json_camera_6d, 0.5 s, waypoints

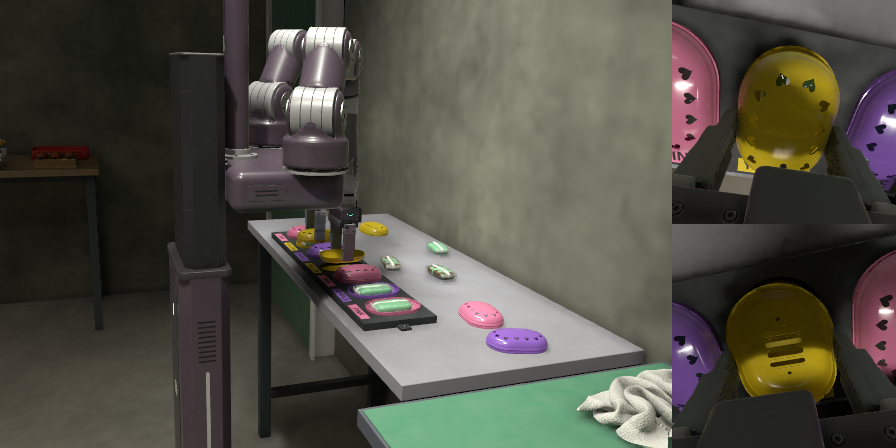R 15 71 1702, -3 97 23, 32 23 -92, 84. L -61 24 1894, -3 97 23, 33 22 -92, 77. Base. Camera 520, 3 -97 -23
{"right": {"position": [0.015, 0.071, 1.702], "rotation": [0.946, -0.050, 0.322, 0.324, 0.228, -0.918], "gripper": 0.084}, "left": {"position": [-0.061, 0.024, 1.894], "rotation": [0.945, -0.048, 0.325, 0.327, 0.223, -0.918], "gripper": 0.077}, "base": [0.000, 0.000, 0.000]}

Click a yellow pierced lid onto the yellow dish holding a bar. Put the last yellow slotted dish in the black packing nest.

{"right": {"position": [0.015, 0.086, 1.705], "rotation": [0.943, -0.053, 0.329, 0.332, 0.234, -0.914], "gripper": 0.080}, "left": {"position": [-0.061, 0.035, 1.897], "rotation": [0.945, -0.048, 0.324, 0.327, 0.224, -0.918], "gripper": 0.067}, "base": [0.000, 0.000, 0.000]}
